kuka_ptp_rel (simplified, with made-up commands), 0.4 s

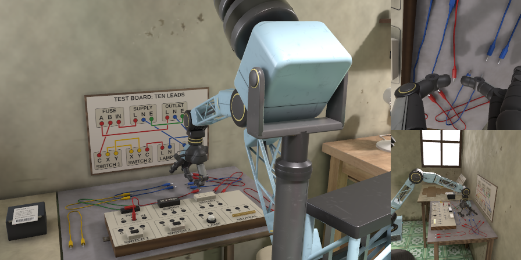R joints 13 30 3 83 -1 63 -13, 796 -135 869, 7 0 -100, 100 6 7, 20, tips 0 -23 158, 30 125 157, 0 20 160, -30 121 161. Torso joints 239. Camera -469 645 1519, 82 -51 -27, -53 -85 0

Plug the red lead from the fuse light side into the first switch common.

PTP_REL {A1 0.03, A2 0.29, A3 -0.03, A4 0.68, A5 0.00, A6 -0.97, A7 -0.05}
GRIP(20.2)
SET_ring({ring_x 0.0, ring_y -1.5, ring_z 1.3})
